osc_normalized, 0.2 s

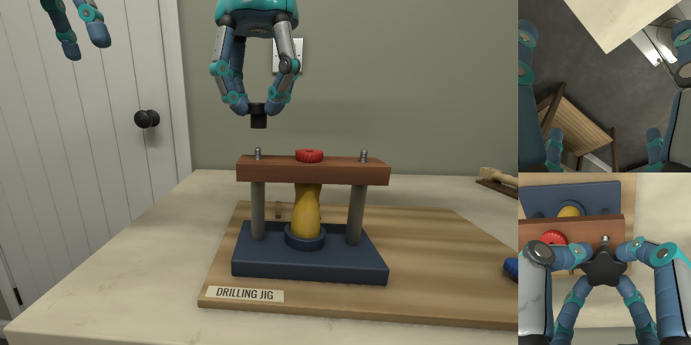R 447 -18 209, 0 -1 -100, 83 56 -1, 32, tips 0 -23 122, 22 0 122, 0 22 122, -24 0 122. L 407 196 270, 0 0 -100, 0 -100 0, 126, tips 0 73 123, 73 0 123, 0 -73 123, -73 0 123. Base. Camera 170 -5 215, 95 -5 -30, -5 -100 0

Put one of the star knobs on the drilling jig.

[0.000, 0.006, -0.008, 0.000, 0.000, 0.000, 0.73, 0.000, 0.000, 0.000, 0.000, 0.000, 0.000, 0.000, 0.000, 0.000, 0.000, 0.000, 0.000, 0.000, 0.000, 0.000, 0.000, 0.000, 0.000, -1.00, 0.000, 0.000, 0.000, 0.000, 0.000, 0.000, 0.000, 0.000, 0.000, 0.000, 0.000, 0.000, 0.000, 0.000, 0.000]
